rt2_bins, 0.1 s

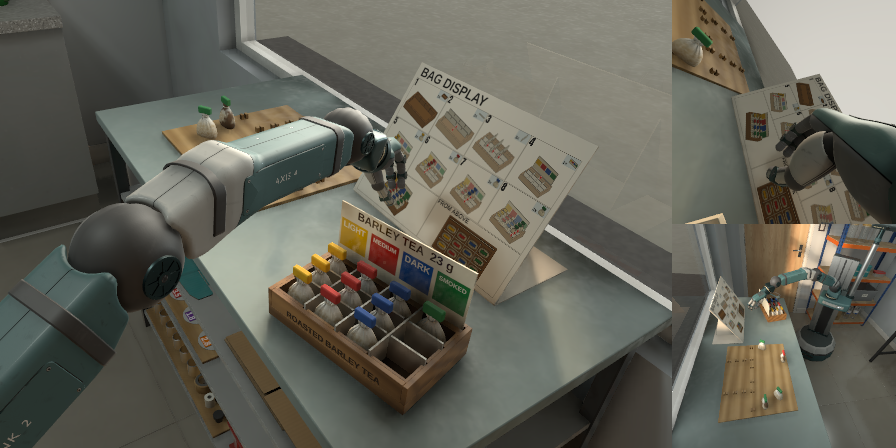R 764 -447 137, 16 -33 -93, 93 -28 26, 26, tips 15 27 124, 21 67 125, 5 68 125. Base. Camera -73 -355 642, 82 0 -57, 3 -100 5

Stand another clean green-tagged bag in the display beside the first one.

0 128 128 128 128 128 128 186 128 128 128 128 128 128 128 128 128 132 128 130
